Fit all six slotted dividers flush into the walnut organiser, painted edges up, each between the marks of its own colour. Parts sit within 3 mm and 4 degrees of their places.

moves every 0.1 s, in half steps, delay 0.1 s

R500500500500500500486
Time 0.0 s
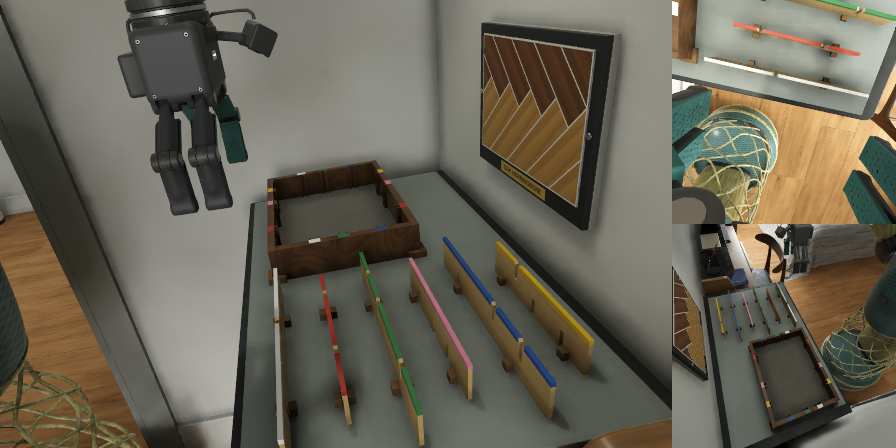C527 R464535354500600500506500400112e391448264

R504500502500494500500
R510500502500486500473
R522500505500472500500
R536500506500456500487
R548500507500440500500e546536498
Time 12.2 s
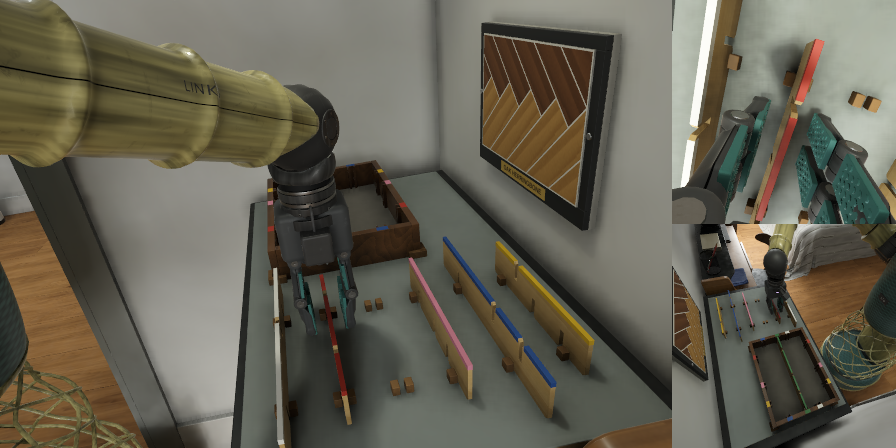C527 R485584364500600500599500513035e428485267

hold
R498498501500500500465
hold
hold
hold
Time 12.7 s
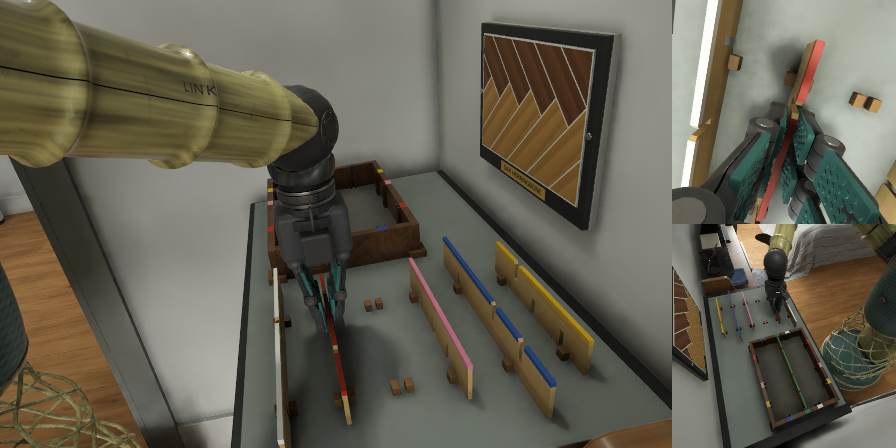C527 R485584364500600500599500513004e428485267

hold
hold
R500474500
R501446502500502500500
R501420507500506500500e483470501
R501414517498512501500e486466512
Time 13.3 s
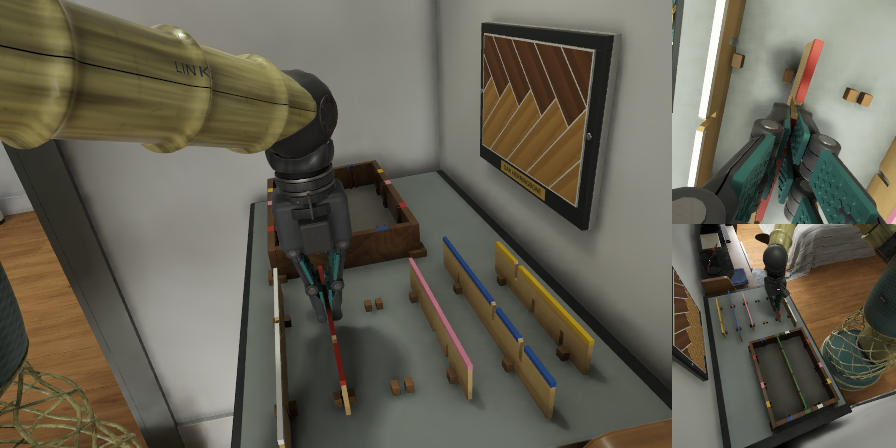C527 R485579364500600500599500513004e426482267

R508434538498526501500e498464535
R513466559499544498500e513466562
R517488582499560498500e524466584
R520496595500572500500e528466602
R522500601498576501500e526470612
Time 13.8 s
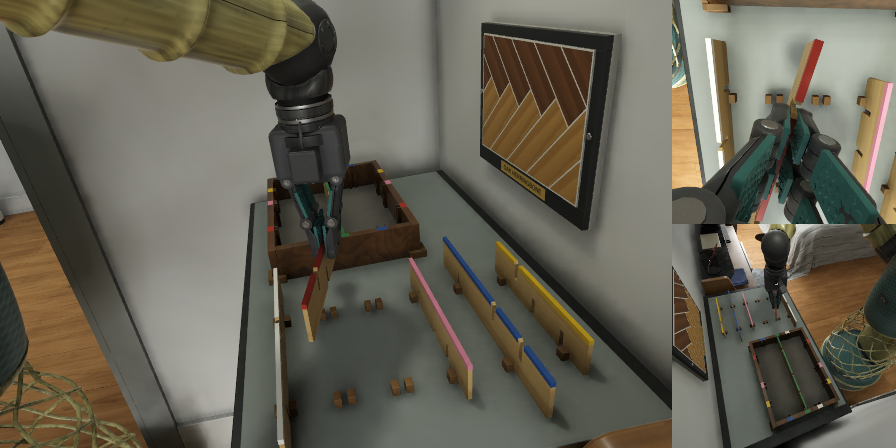C527 R488565376500600499598500480004e428472279

R521500603499576498500e523474614
R521498603499578498500e517476614
R521498600500578500500e511480613
R520500598500576500500e509488610
R520502593500570500500e507492604
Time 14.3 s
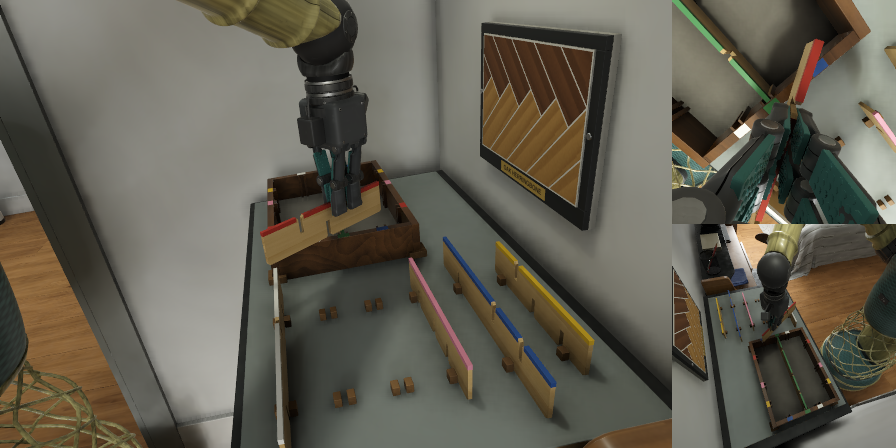C527 R494565404498600498559500419004e433466311

R516508575502558499500e505498584
R511514556502544499500e505504561
R507516530500524500500
R503514513500510500500
hold
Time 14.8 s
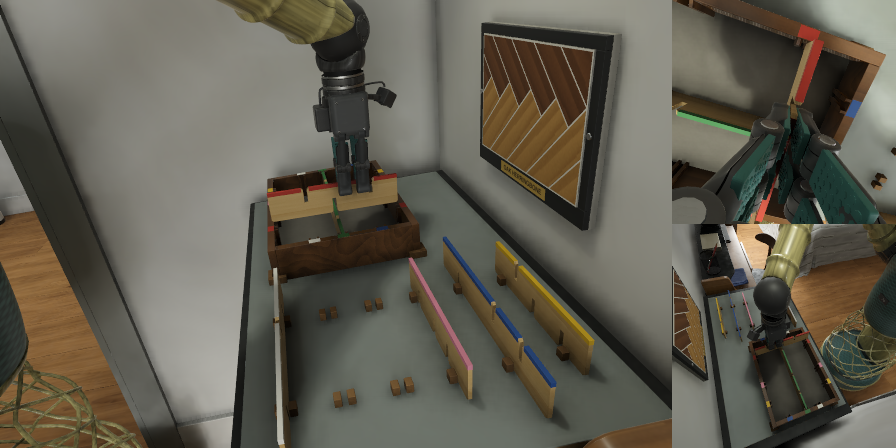C527 R498567422497600499515499401004e435466332

hold
hold
R500500500
R500502500
R500508500
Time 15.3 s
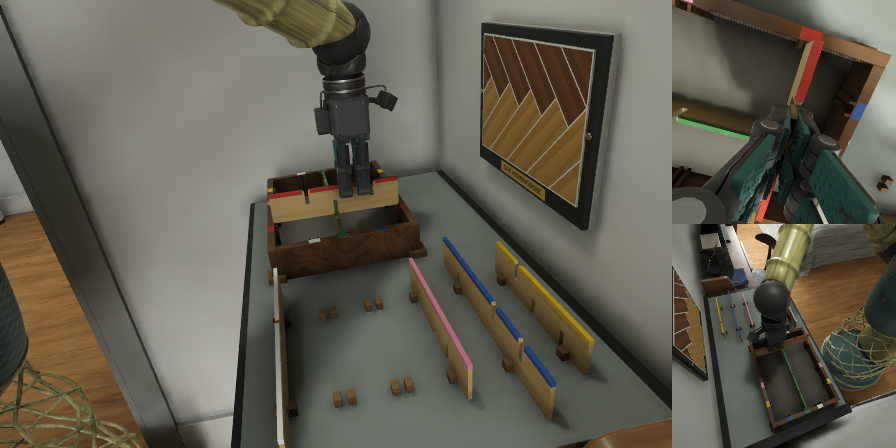C527 R498568423497600499513499401004e435466333

R500514500
R500510500
R501504502502500499500
R500502500502500496500
R499504498
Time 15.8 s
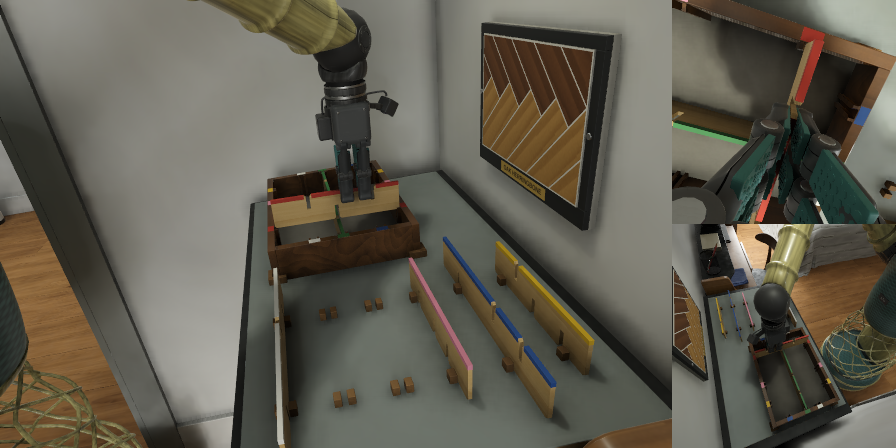C527 R498571423498600499513500401004e436467333

R499508498500500497500
R498514501
R498520501
R498526501
R500532500e510514502
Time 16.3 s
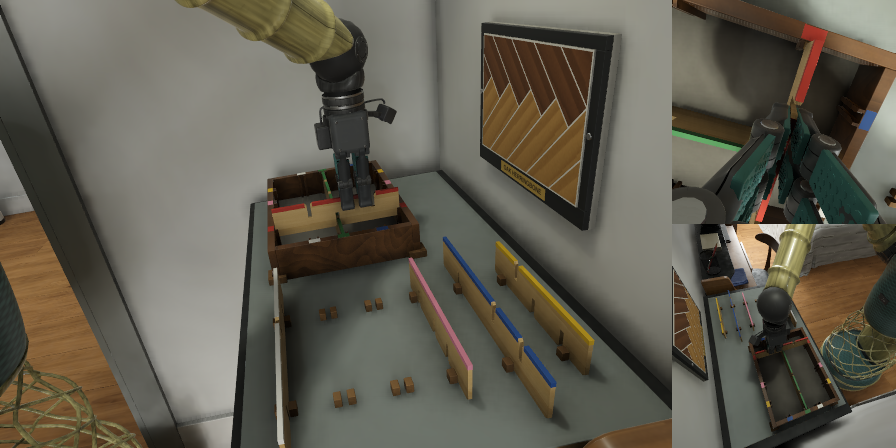C527 R498575423499600500513500401004e436467333

R500530500e511516501
R500526500e507512502
R498520501e505508503
R498514501e504506502
R500508500
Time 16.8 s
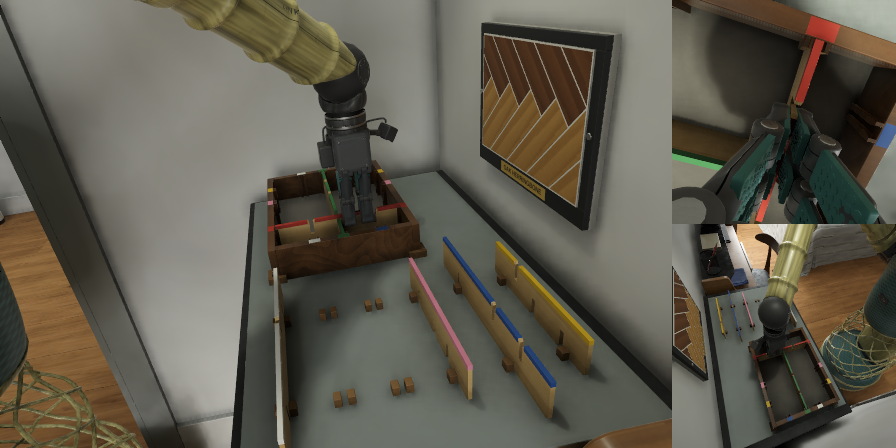C527 R498582423499600500513500401004e438470334

R499504498
hold
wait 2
R500502500500500500529
hold
hold
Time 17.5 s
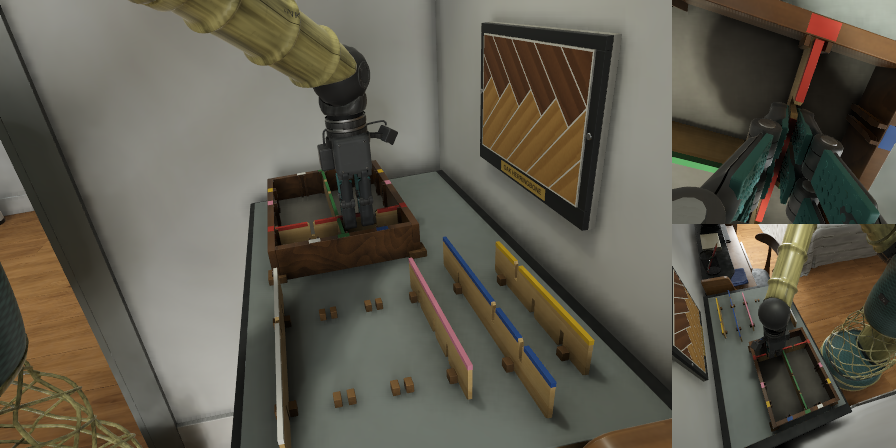C527 R498583423499600500513500401015e438470334

hold
hold
hold
R500484500500502500500
R502458496
R508438485500512500500
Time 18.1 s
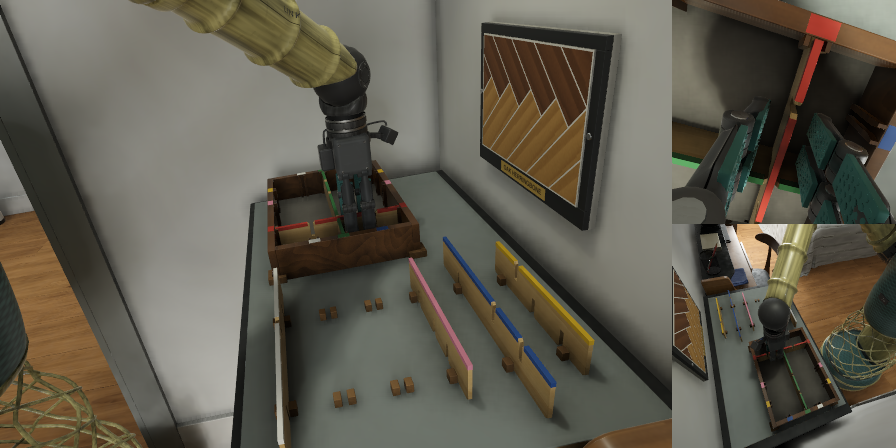C527 R498582423499600500513500401035e438470334

R519432466500526500500e479470475
R533448443500542500500e483476467
R548476418500556500500e487482466
R556496406500568500500e490488469
R559500399500574500500e491490471
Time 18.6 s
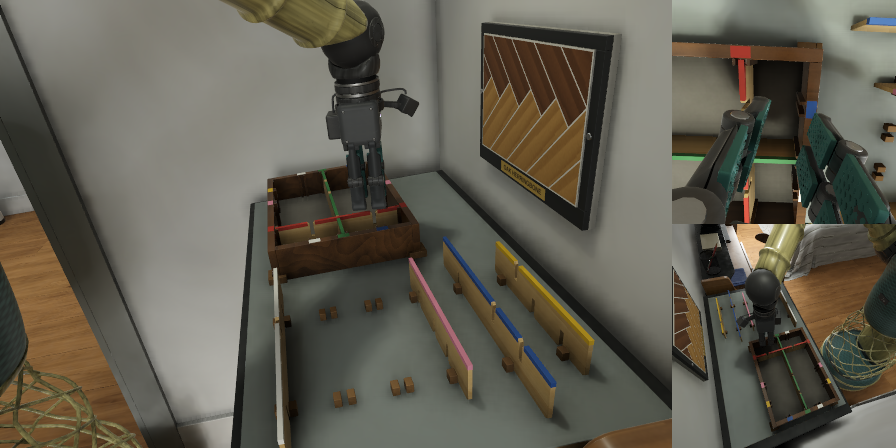C527 R505568410499600500482500402035e433463327

R560498397500574500500e494492474
R560496397499574498500e496496477
R559500396497576500500e499500480
R559500396498576501500e500504484
R555500404500570500500e503504487
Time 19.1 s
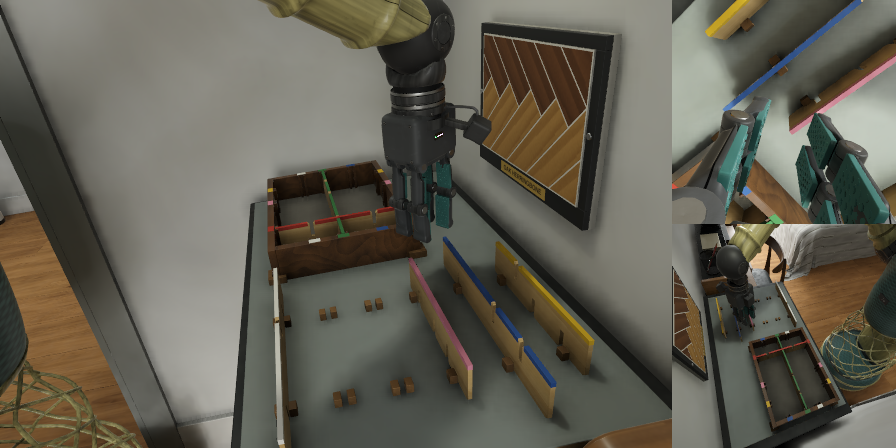C527 R521568382499600500422499438035e432462319

R550500416499560498500e504506489
R538498437499546498500
R525498458499530498500
R513498478499516498500
hold
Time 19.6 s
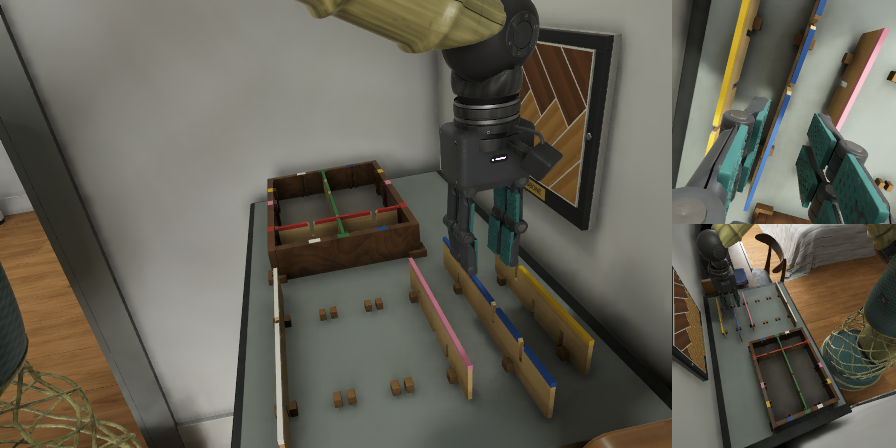C527 R533568362499600500401499484035e433463317

hold
R498500501500500500500
hold
R498510501
R498528504
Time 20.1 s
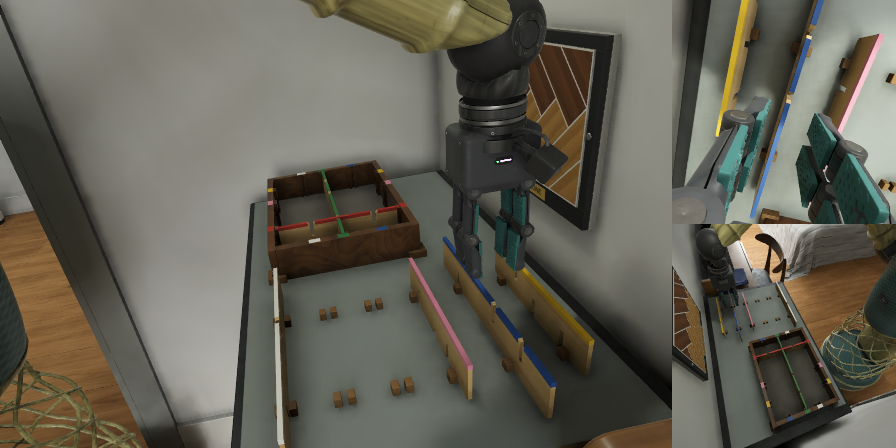C527 R534568360499600500401499487035e433463317

R500548506
R500562506e519526505
R498560504e518526503
R498546501e514520501
R500526500
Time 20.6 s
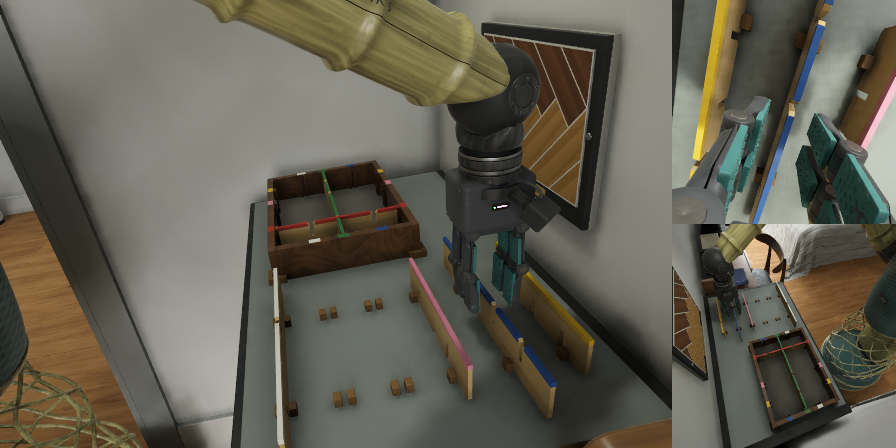C527 R533582361499600500401499487035e436468318

R498512501
hold
R500498500
hold
hold
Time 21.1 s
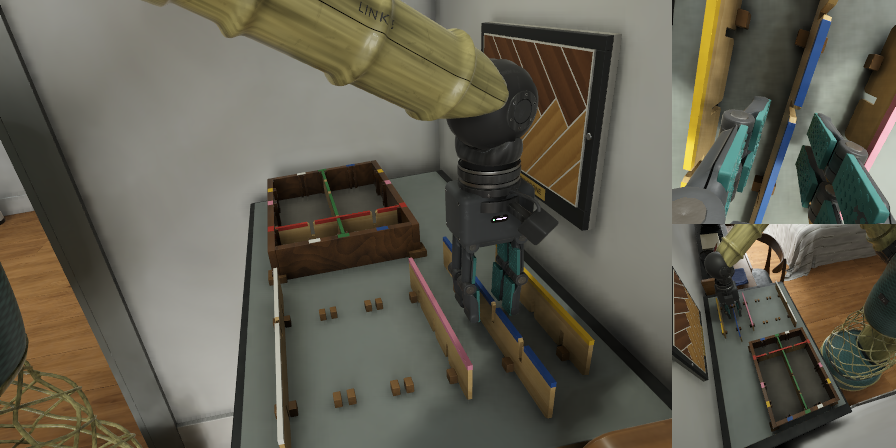C527 R533585361499600500401499487035e437470318

R498500501500500500465
hold
R500498500
hold
hold
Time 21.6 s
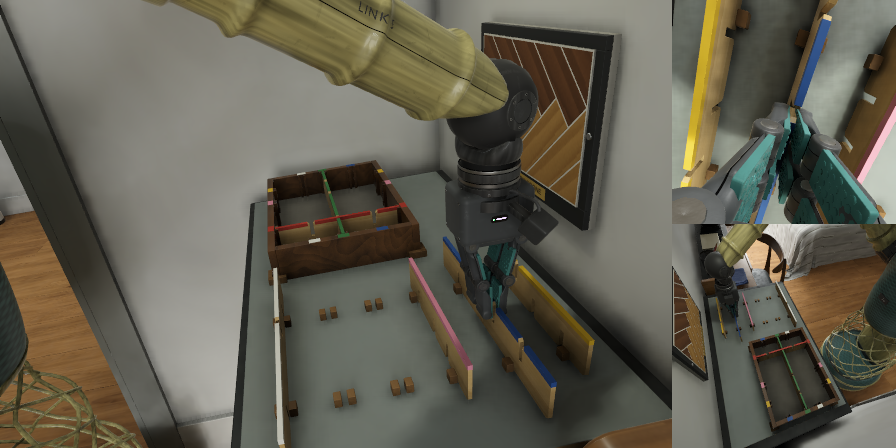C527 R533585361499600500401499487004e437470318

hold
R498476501
R498450501
R498424504500496500500
R495414509498490501500e478472495
R491430523498478501500
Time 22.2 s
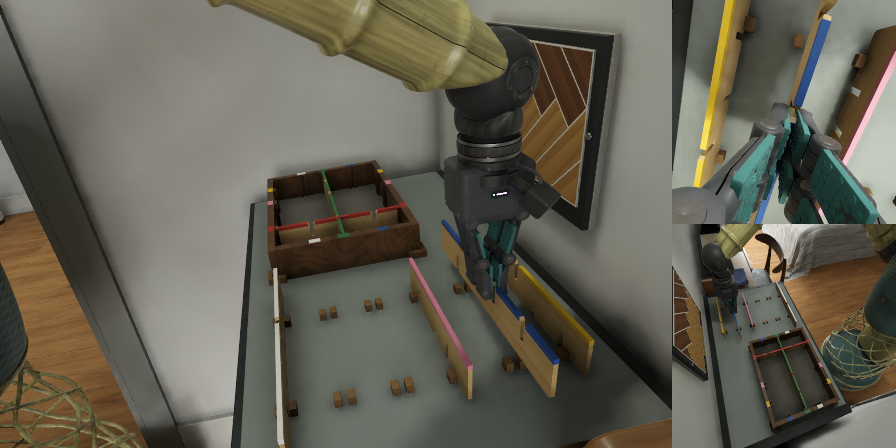C527 R533575362499600500401499486004e434466318

R486456536500462500500
R483480551500446500500
R478494561500434500500e507508499
R476502567500430500500e510512499
R474502569501428502500e511514501
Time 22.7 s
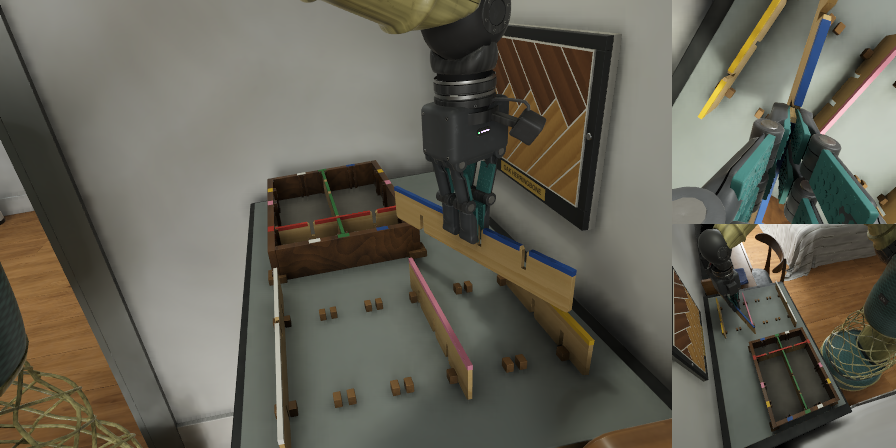C527 R529564373499600499415499447004e432463318

R471500568501426502500e511514504
R473500567501426502500e511516507
R474500569501426502500e513518510
R474500569500426500500e513518512
R474500569500426500500e514518517
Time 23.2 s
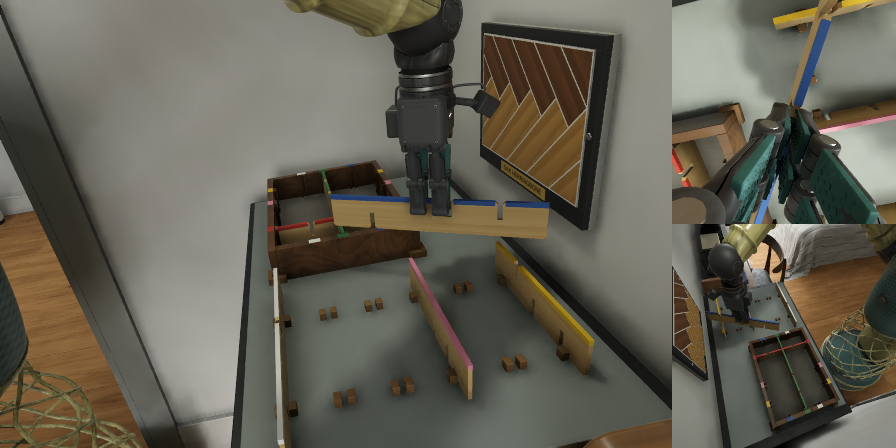C527 R522564391499600500470499405004e435467320

R474500569501428502500e515520518
R474500569501426502500e517520520
R473502570500426500500e515522521
R474500569500428500500e515524524
R474498569500426500500e515524527
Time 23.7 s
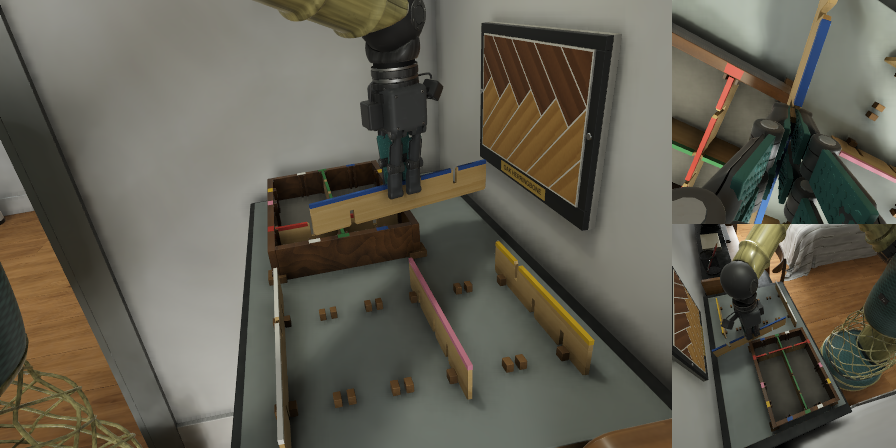C527 R515564410499600499539500408004e439472325

R474500569501426502500e514524530
R473500567498426501500e513524534
R471500568498426501500e514526535
R473500570500428500500
R476502565500430500500
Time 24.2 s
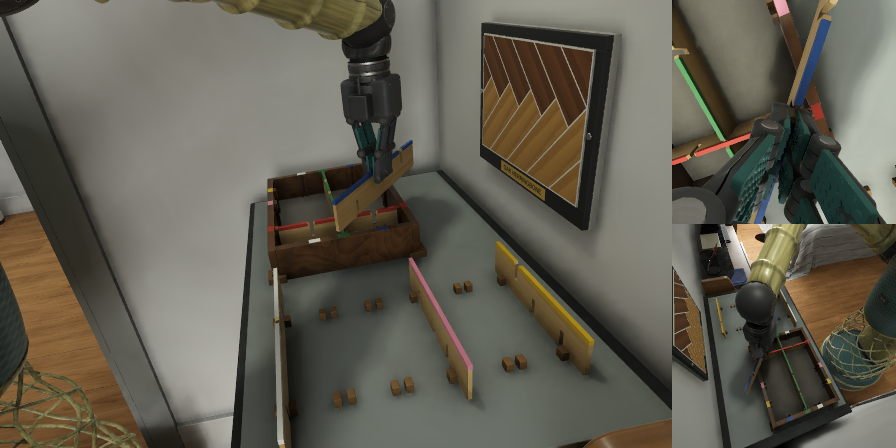C527 R508564429499600497590500456004e443479334

R476504559500434500500
R481508549500448500500e509524526
R486514536500462500500
R493518519501478502500
R496512508501492502500
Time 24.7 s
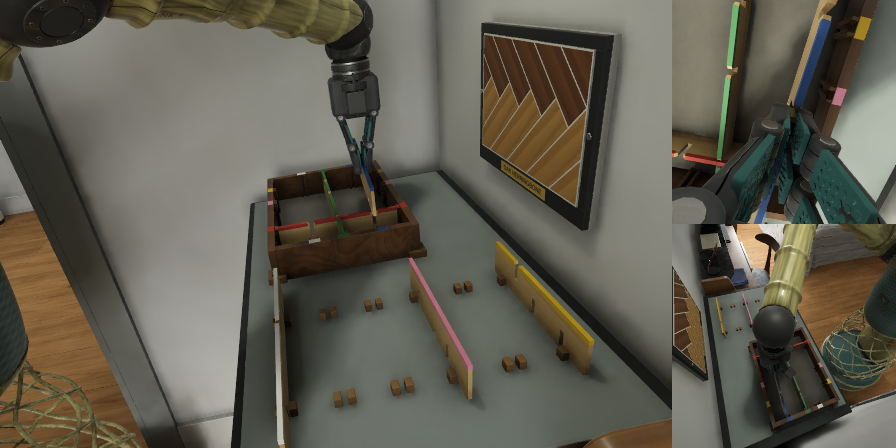C527 R503566444500600497600500509004e445485343

R498506501
hold
hold
hold
R500508500
R500514500
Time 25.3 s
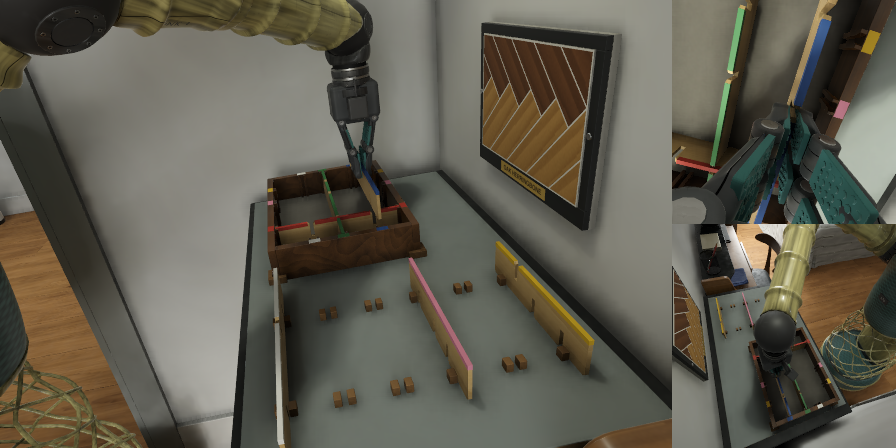C527 R502568445500600497599501513004e446486343

R498512501
R500504503502498499500
R500502503
R500504500503500500500
R499510498
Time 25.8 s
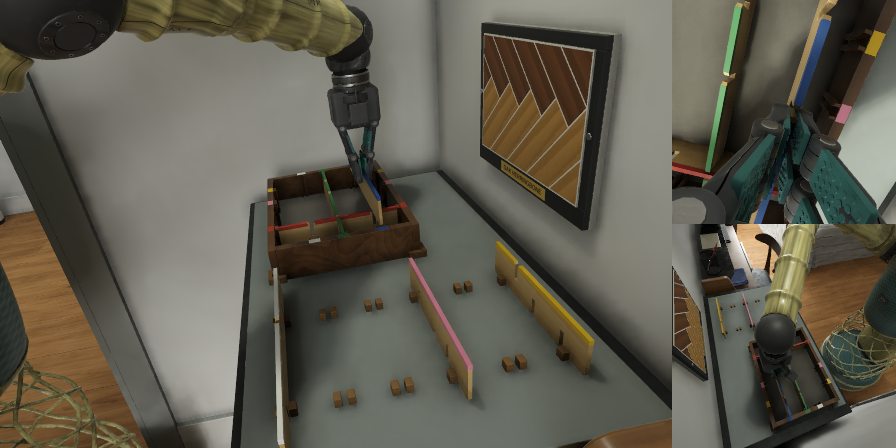C527 R502571445500600498599500513004e446487343

R499514498
R500520500
R500528500
R500532500e509518498
R500530500
